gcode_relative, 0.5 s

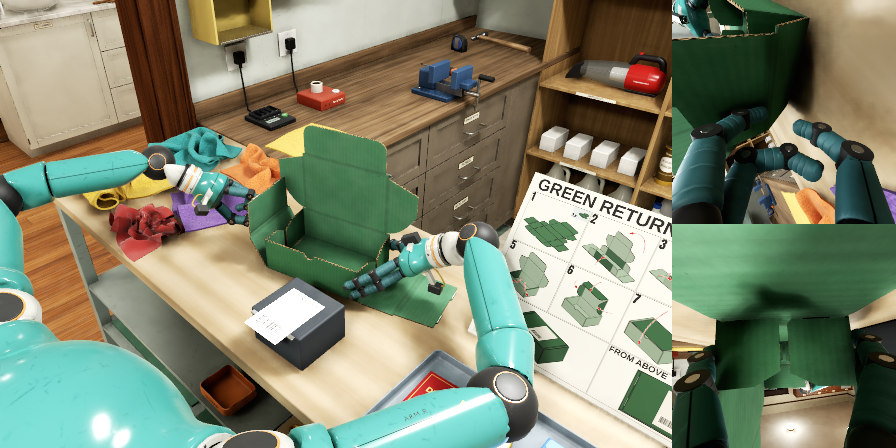R 623 -106 898, -2 85 -53, -100 -3 -1, 126, tips 0 -79 143, 12 78 144, -12 81 143. L 631 175 931, 44 -71 -55, -11 56 -82, 3, tips 0 18 140, 12 -26 146, -12 22 97. Base. Camera -128 -489 1555, 71 44 -55, 51 -86 -2

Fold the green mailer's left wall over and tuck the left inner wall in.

T1 G91 G1 X0.0 Y0.0 Z0.0 A0.0 B0.0 C0.0 S125.3
T1 M100 (thumb) 0.0 -0.5 0.0
T1 M100 (index) 0.0 0.5 0.0
T1 M100 (middle) 0.0 0.7 -0.5
T2 G91 G1 X1.0 Y-53.0 Z7.3 A1.3 B-2.9 C0.5 S4.9
T2 M100 (index) 0.0 -4.3 1.3
